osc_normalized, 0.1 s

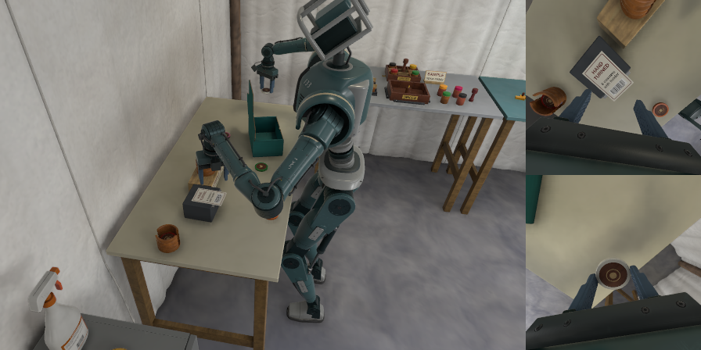R 361 -591 133, 1 0 -100, 85 -53 1, 58. L 409 265 175, 6 -8 -100, -88 -48 -2, 76. Base. Camera 79 1256 1011, 12 -78 -62, -98 -17 3

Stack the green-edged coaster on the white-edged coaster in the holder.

[0.000, 0.000, 0.000, 0.000, 0.000, 0.000, 0.02, -0.078, -0.125, -0.028, -0.012, -0.008, 0.053, -0.38, 0.000, 0.000, 0.000]
